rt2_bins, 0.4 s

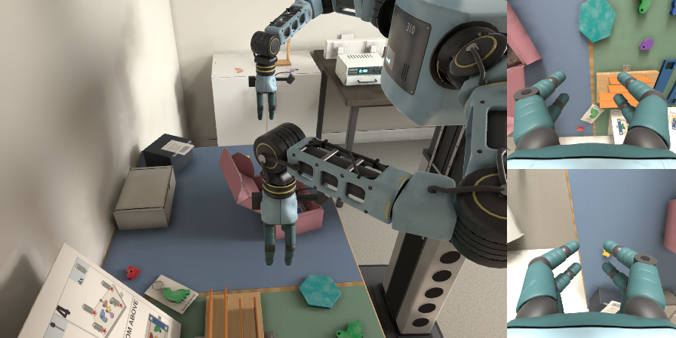R 401 -286 152, 1 0 -100, 0 100 0, 32, tips 19 -24 131, 19 24 131, -19 24 131, -19 -24 131. L 402 284 156, 1 1 -100, 0 100 1, 71, tips 18 44 132, 19 -44 131, -19 -43 131, -19 43 131. Base. Camera 445 771 690, 0 -81 -59, -100 2 -2

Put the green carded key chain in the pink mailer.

0 132 132 128 127 129 128 182 128 128 128 128 128 128 128 128 128 128 128 128 132 131 125 126 129 128 92 128 128 128 128 128 128 128 128 128 128 128 128 182 171 104
